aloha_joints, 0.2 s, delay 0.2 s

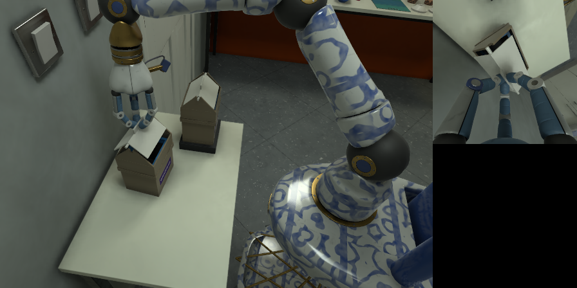R joints 33 46 62 74 -30 81 -99, 581 54 214, -5 16 -99, -55 82 16, 1, tips 0 -7 146, 10 6 146, -7 4 145. Torso joints 472. Camera 290 451 656, 16 -66 -74, -95 -30 6
[0.570, 0.804, 1.087, 1.283, -0.526, 1.420, -1.725, 0.01, 0.000, -0.007, 0.146, 0.010, 0.006, 0.146, -0.007, 0.004, 0.145, 0.472]

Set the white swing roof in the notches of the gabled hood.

[0.589, 0.802, 1.089, 1.336, -0.540, 1.378, -1.749, 0.00, 0.000, 0.002, 0.141, -0.004, -0.006, 0.137, 0.004, 0.003, 0.140, 0.472]
